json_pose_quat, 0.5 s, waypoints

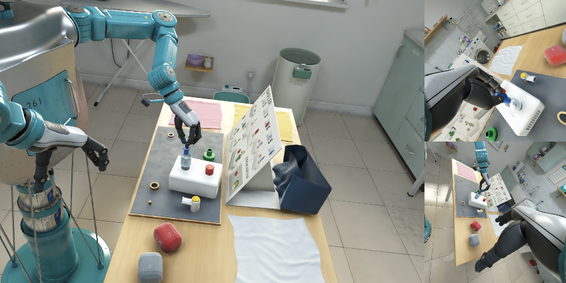R 427 -250 407, 0 0 -100, 44 90 0, 96, tips 15 -12 123, 21 106 124, 4 106 125. L 466 218 200, 5 0 -100, -99 13 -5, 3, tips 16 -38 124, 24 -55 125, 6 -57 125. Camera 818 -625 871, -24 77 -59, 92 37 10
{"right": {"position": [0.427, -0.250, 0.407], "rotation": [0.001, 0.226, 0.974, 0.002], "gripper": 0.096, "thumb": [0.015, -0.012, 0.123], "index": [0.021, 0.106, 0.124], "middle": [0.004, 0.106, 0.125]}, "left": {"position": [0.466, 0.218, 0.200], "rotation": [0.017, -0.659, 0.752, -0.016], "gripper": 0.003, "thumb": [0.016, -0.038, 0.124], "index": [0.024, -0.055, 0.125], "middle": [0.006, -0.057, 0.125]}}

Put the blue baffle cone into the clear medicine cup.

{"right": {"position": [0.426, -0.250, 0.407]}, "left": {"position": [0.465, 0.218, 0.187], "rotation": [0.022, -0.659, 0.752, -0.020], "gripper": 0.000, "thumb": [0.017, -0.047, 0.121], "index": [0.023, -0.051, 0.123], "middle": [0.006, -0.052, 0.123]}}
